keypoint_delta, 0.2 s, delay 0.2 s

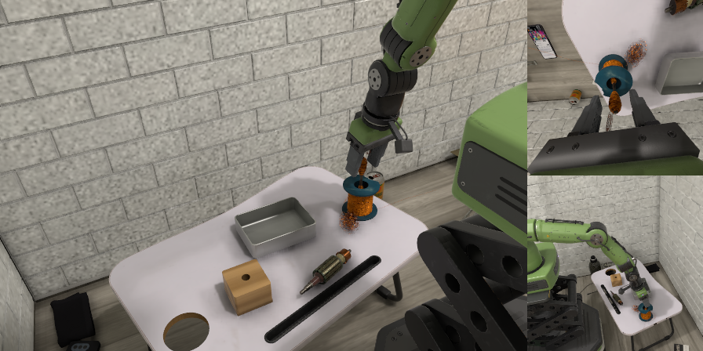R 176 507 778, -13 96 23, -85 1 -52, 50. Camera 900, -4 56 83, 100 7 0

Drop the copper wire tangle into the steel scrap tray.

R501487497
